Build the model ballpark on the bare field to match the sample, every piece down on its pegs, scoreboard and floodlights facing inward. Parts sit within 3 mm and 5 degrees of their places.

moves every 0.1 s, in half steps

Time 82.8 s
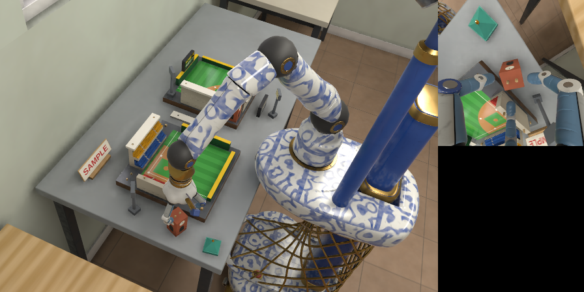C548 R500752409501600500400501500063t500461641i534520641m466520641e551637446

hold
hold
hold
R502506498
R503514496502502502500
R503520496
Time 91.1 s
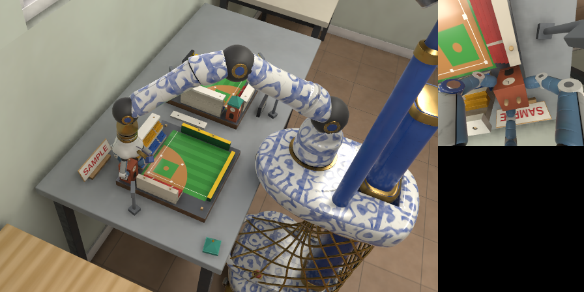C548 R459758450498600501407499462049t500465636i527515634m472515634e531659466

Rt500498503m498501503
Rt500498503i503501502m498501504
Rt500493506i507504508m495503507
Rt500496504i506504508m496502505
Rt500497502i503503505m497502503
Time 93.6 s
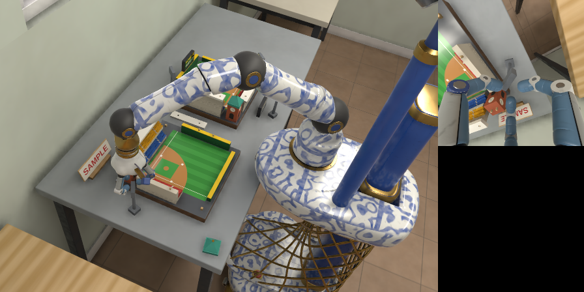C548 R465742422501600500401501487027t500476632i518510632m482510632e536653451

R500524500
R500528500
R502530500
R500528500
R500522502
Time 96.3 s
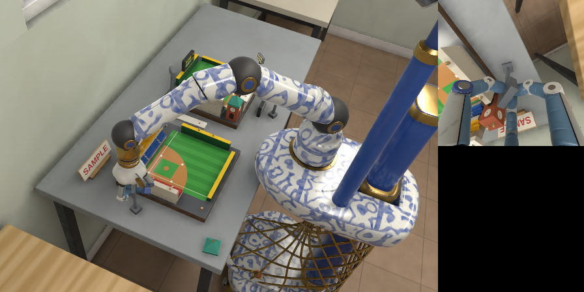C548 R465752422500600500401500487009t500482632i508506631m493506631e534657450

R500484500
R502456500500502502500i499495498m501494498
R510424501500508502500
R524400501500518500500
R546400503500532500500
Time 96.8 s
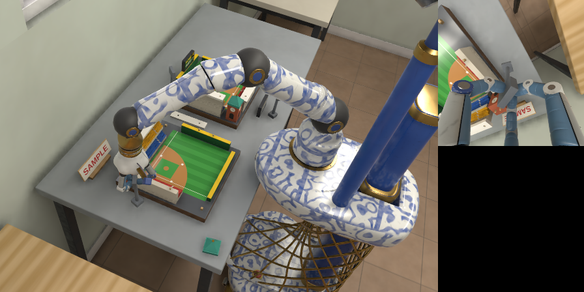C548 R467738422499600500400499493009t500482632i508506631m493506631e539649451

R566414504500546500500
R582436504500556500500
R592460503500564500500
R597482502500568500500
R598498504502570500500
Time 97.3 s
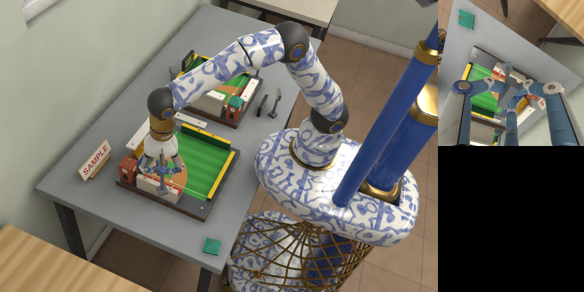C548 R485723423498600500407498537009t500482632i508506631m493506631e559629452

R596514504502568500500i500494498m500494498
R596528504500568500500
R590542505500564498500
R584554504502560498500
R566560504502546498500i496496497m504497496
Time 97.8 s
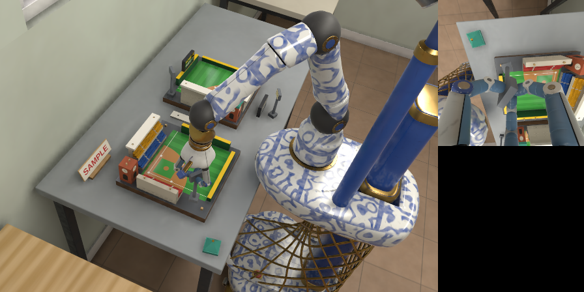C548 R512732424498600503449497586009t500482632i508506631m492506631e573621451

R542558502502530500500
R522542501500516500500
R508520499
hold
hold
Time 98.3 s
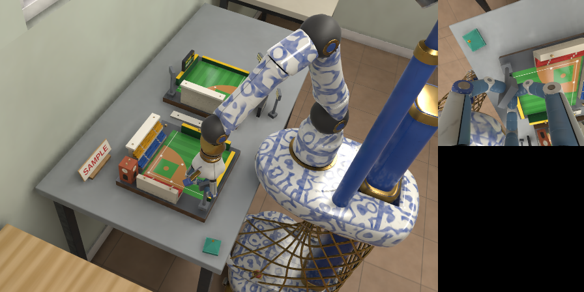C548 R518741424498600503462496593009t500482632i508506631m493506631e573622448

hold
R500500502
R499504504499500506500
R497508504497500508500
R500508502
R500510502i496496496m503496497
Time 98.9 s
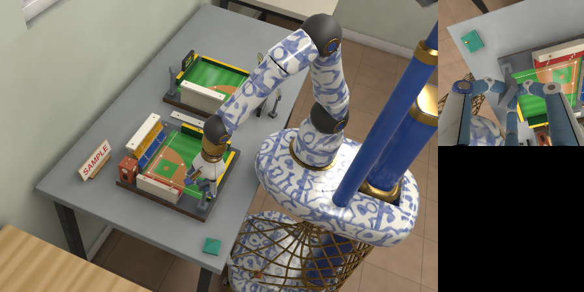C548 R518742424495600502462496593009t500482632i508506631m493506631e573622449

R500508500
R500506500
R500506500
R500506500
R500506500
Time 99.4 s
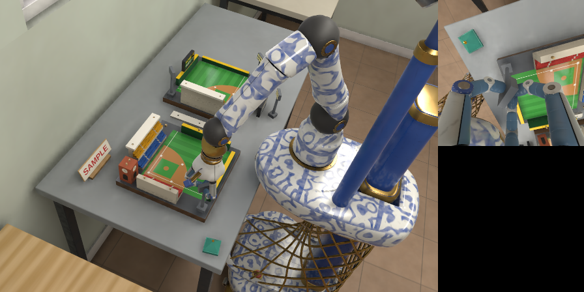C548 R517744424495600502462496593009t500482632i508506631m493506631e572623448

R500506500
R500508500
R500508500
R500500500
hold
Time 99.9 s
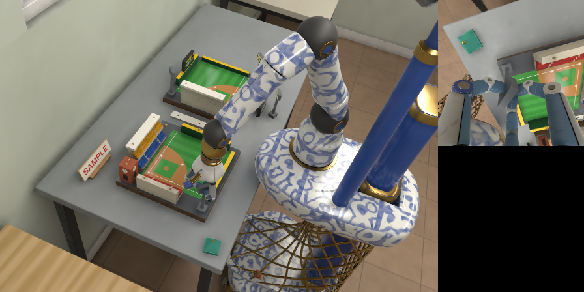C548 R517746424495600502462496593009t500482632i508506631m493506631e571623448

Rm502495498
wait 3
Rt500505498
Rt500502499i498498499m501498499
R500502502t500499500i501500500m500501500
Rm499501500
Rt500498500i502501500m498501500
Rt500498500i502501500m497501500
Rt500497500i504502500m496501500
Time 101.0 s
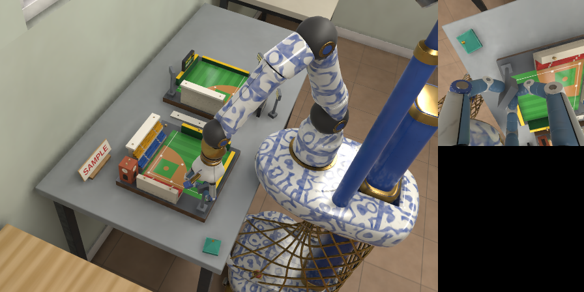C548 R517746425495600502462496593013t500480632i509507631m492508631e571623448

Rt500494500i509504501m491504501
Rt500496500i509504501m491504501
Rt500499500m492503501
R500496498t500502500i504501501
R503476496t500497501i507503501m493503501
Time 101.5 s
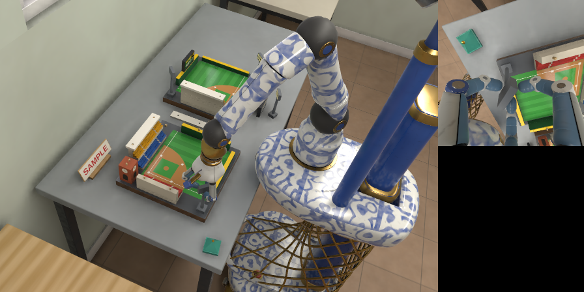C548 R517746425495600502462496593029t500476632i518511632m481511632e571623448

R503452490500498500500t500491502i511506503m489505503
R508432475500494498500t500487506i514508509m486508509
R513428455500492498500t500486510i512507510m487507511
R519448436501488496500i509505508
R523476423499486496500i504502504
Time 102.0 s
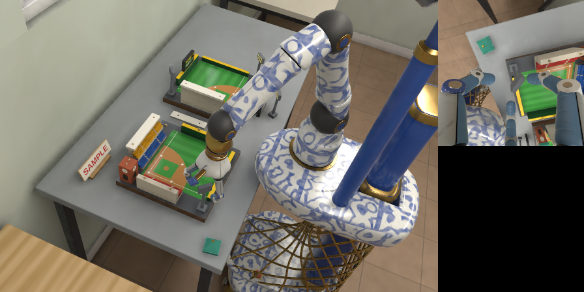C548 R520731416496600502457497590064t500460642i535520642m465520643e579619449

R524514417499486494500t500496503
R524546419499486494500t500499501
R520576432499486496500
R516594448498490498500t500501499
R511602465498494500500
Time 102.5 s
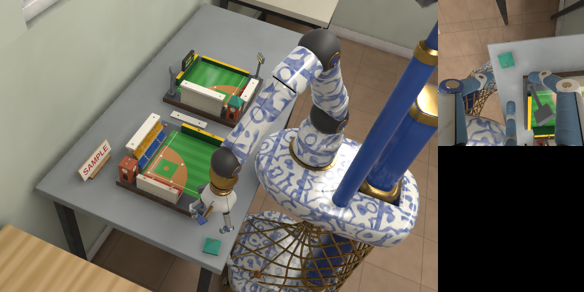C548 R526741398500600501447499585067t500458644i536521644m464521644e570627438

R507600479498496500500
R505582493
R502560498
R500530500
R500510500
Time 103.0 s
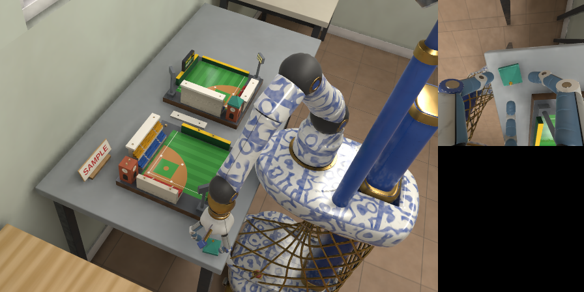C548 R527763394500600501445499584067t500459644i536521644m464521644e562636429

hold
hold
R502508500
R504516499498502500500
R504524499
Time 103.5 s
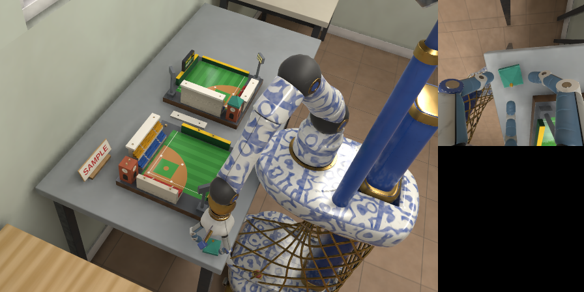C548 R528765393500600500446500584067t500459644i536521644m464521644e562636428

R502528500
R500530500498500502500
R500530500
R500526500
R500524500500500500500
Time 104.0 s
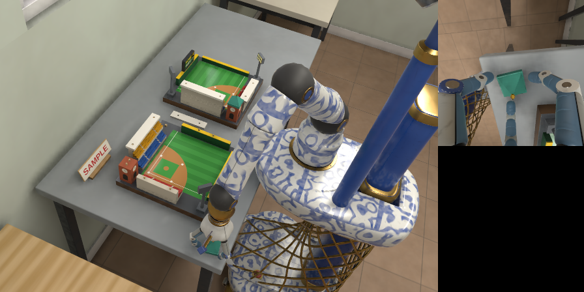C548 R528772393500600499446501584067t500459644i536521644m464521644e559641425

R500516500
R500508500
hold
R500502500
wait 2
R500508500t500504495i495497493m505497493
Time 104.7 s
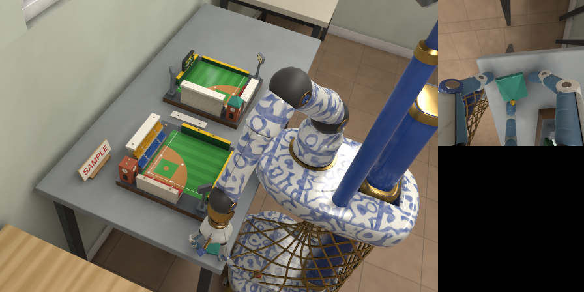C548 R528775393500600500446500584067t500459644i536521644m464521643e558642424

R500512500t500509491i490494489m510495489
R500512500t500512490i490494490m511494490
R500506502t500509496i500500501m500500501
Rt500502502i498499503m502498503
Rt500502503i496497502m504496502
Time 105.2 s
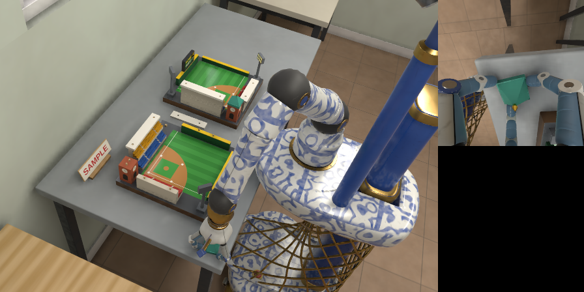C548 R528776393500600499446501584055t500465638i530518638m470518638e557643424

Ri494496500m506495500
Rt500504498i493496496m507495496
Rm506496496
hold
R500498500
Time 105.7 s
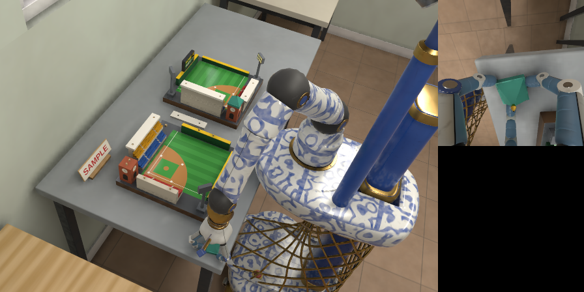C548 R528776393500600499446501584053t500464638i529517637m470517637e557643424

R500478500
R500448500
R500416502i495497498m506497498
R498396502
R491388509500502500500
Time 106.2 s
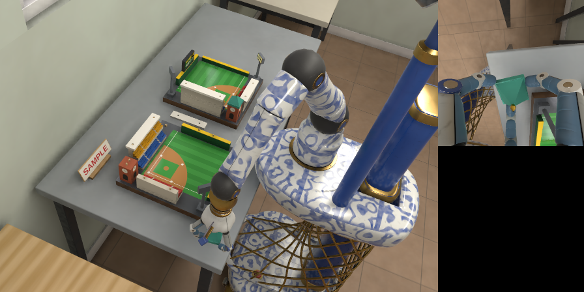C548 R528760393499600499446501584053t500464638i529517637m470517637e564634430

R479386517502506498500
R461396531502510498500
R443410544502512498500
R429430558500514498500
R418450565500514498500
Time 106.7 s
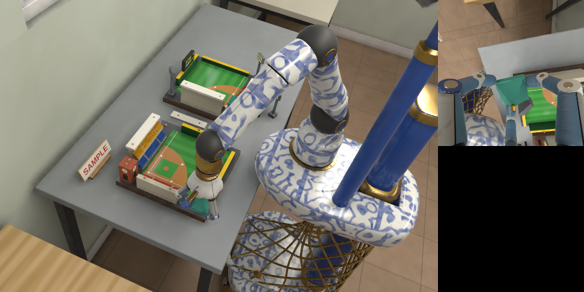C548 R514734404500600499454501589053t500464638i529517637m470517637e570625442

R411470570502512500500
R406486573502512500500
R404498575500510500500
R404508577500506500500
R406516575
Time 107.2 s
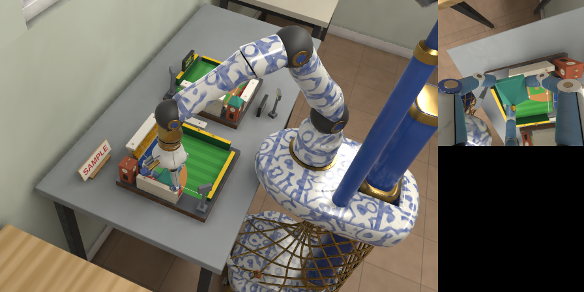C548 R492732422501600499462501592053t500464638i529517637m470517637e559630447

R406522573
R406528573
R408534574
R413538570
R420542563
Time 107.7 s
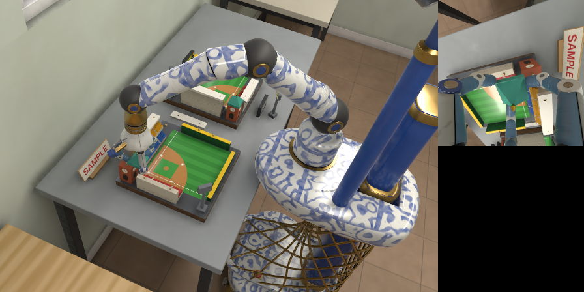C548 R466741443501600499462501592053t500464638i529517637m470517637e541645454

R438538548
R459532532
R480518515
hold
R500500500
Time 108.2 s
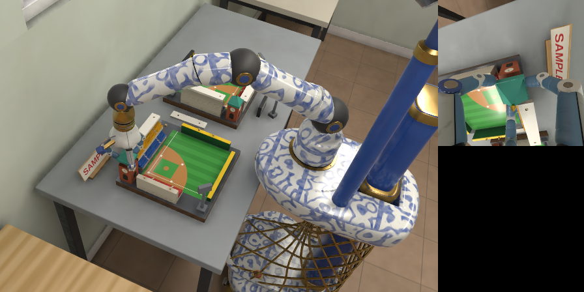C548 R458746449500600499462501592053t500464638i529517637m470517637e534655457

hold
hold
R502504498500502500500
R502508498
R502510498
R502510500
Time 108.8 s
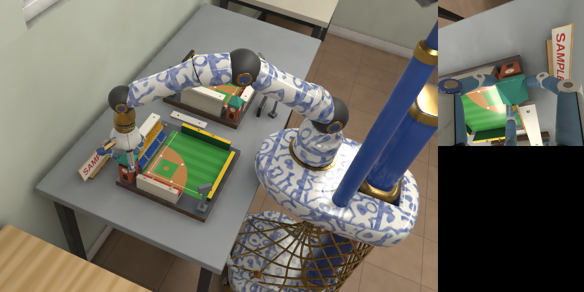C548 R458747448500600499463501593053t500464638i529517637m470517637e534655457

R502510500
R500506500
R500504500
R500504500
R500504500
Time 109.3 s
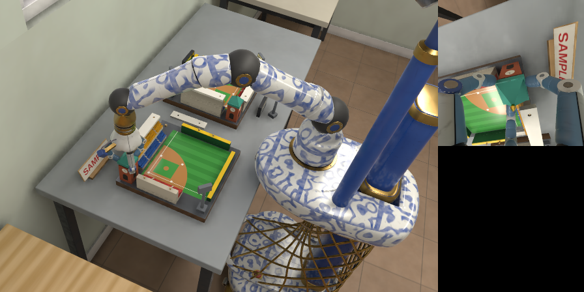C548 R458749448500600499463501593053t500464638i529517637m471517637e533656456

R500498500
R500498500
hold
hold
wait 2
R500478500500492500500
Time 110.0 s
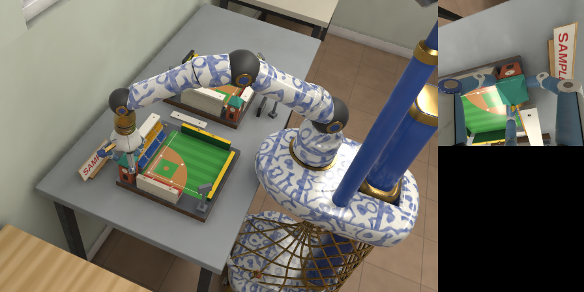C548 R458749448500600499463501593053t500464638i529517636m471517637e533656456

R500458500500480500500
R502456502500452500500
R501472504500426498500
R501486504500410498500
R501496504500406498500
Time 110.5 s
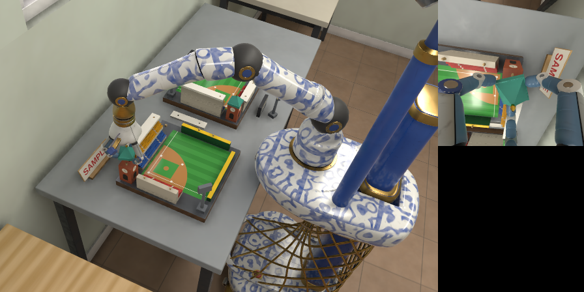C548 R458742449501600500423501564053t500464638i529517636m471517637e535653460

R502502502500404498500
R501506504500404498500
R501512504500406500500
R503518505500412500500
R502522502500430498500
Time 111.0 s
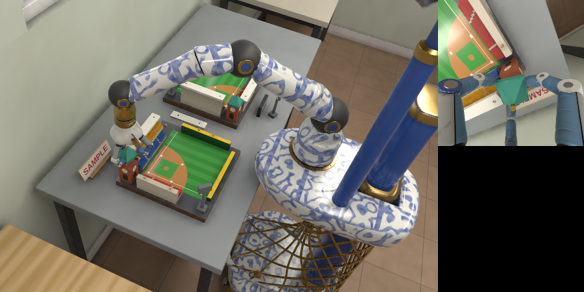C548 R459744450501600501401501484053t500464638i529517636m471517637e534654464

R500522500500452498500
R500514500500476500500
hold
Rm505496498
hold
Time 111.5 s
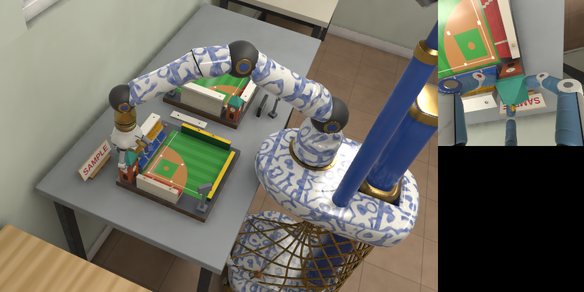C548 R459747450501600501407502462053t500464638i529517636m471517637e533655466

R500500500
R500502498500500502500
R500506498
R500508498500500502500
R502508500
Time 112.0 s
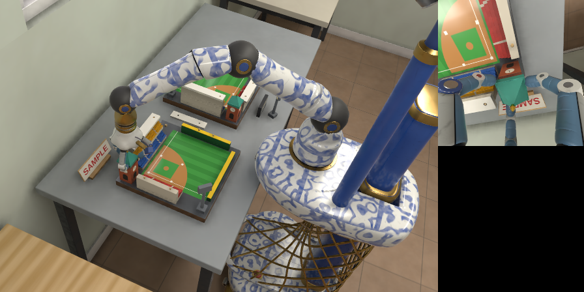C548 R459748450500600501407501462053t500464638i529517636m470517637e533655466

R500506500
R500504500
R500504500
R500504500
R500504500
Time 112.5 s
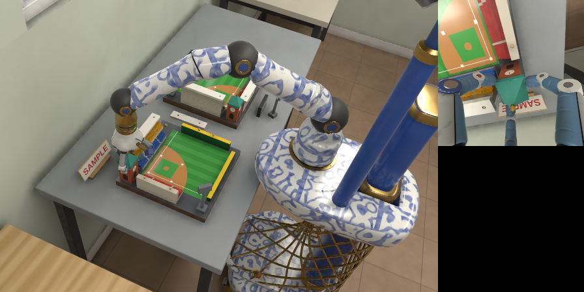C548 R459750450500600501407500462053t500464638i529517636m470517637e533656466

R500504500
hold
R502504500
R500504500
R500506500i496497499
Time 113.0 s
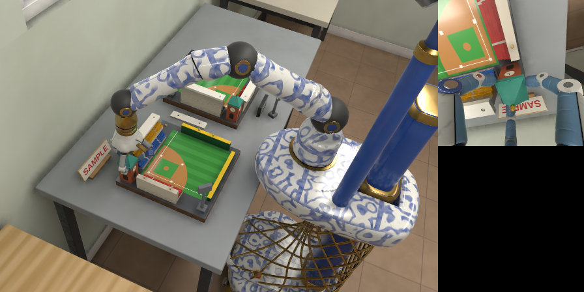C548 R459751450500600501407500462053t500464638i529517636m470517637e533656465

R500506500
R502508500
R500500500
R500498500
hold
hold
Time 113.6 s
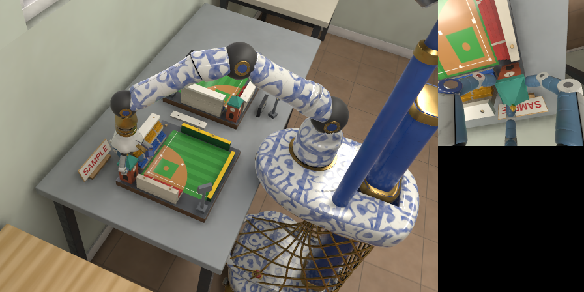C548 R459752450500600501407500462054t500463638i529517637m470517636e532657465

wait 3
R500500500t500502499i498498499m502498499
R500502500t500499500i500500501m500500501
Rt500499501i501501501m499501501
Rt500499502i502501503m499501503
Rt500498503i502501503m498501503
Rt500496505i503502505m497501505
Ri503502504m496502504
Ri503502503m497502503
hold
R500490500t500499501i503501502m498502502
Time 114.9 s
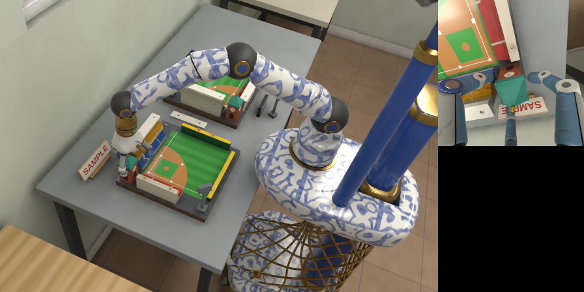C548 R459752450500600501407500462066t500458644i535520643m465520643e532657465

R500466500t500493502i507504503m493504503
R504442503t500488502i511506503m489506503
R509428509499500506500t500484502i514508502m486508502
R519432521496498512500t500483501i516509501m484509501
R540448546492498525500t500484500i516510500m484510500
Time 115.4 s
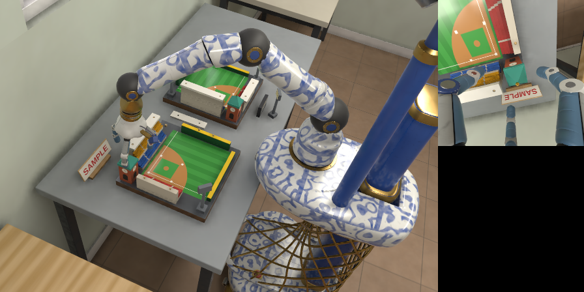C548 R461737453493600499408493461105t500439647i552530647m448530647e539647467

R558468571491498535500t500486500i513508500m487507500
R574484586490498539500
R580498590491498537500t500495500
R581510595493498531500
R581516597495498523500t500501500
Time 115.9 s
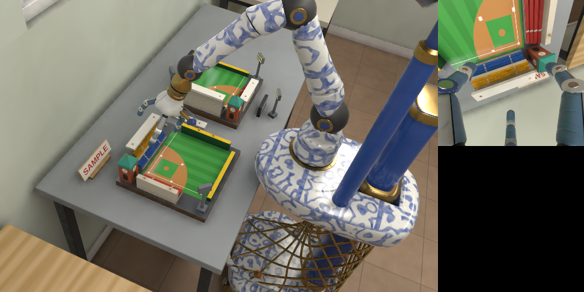C548 R479735476461592492416461462129t500427647i563536647m437535647e565626482

R581520597496498514500t500501500
R581524599497500506500
R579528598
R577534596
R574540592
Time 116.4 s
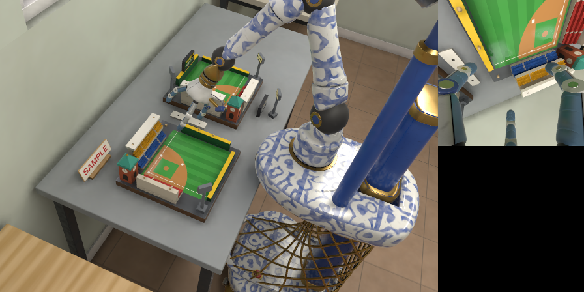C548 R498741499456589490419456462128t500428647i563536647m437535647e580625500

R567544583
R548544562500500500500
R529538537
R514520516
R505506505
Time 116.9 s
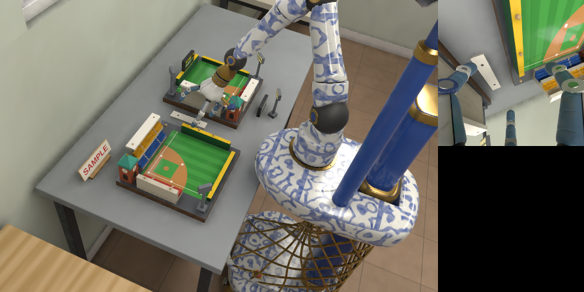C548 R509751513456589490419456462128t500428647i563536647m437535647e587630513

hold
hold
R498508502
R497516504500502498500
R497526504
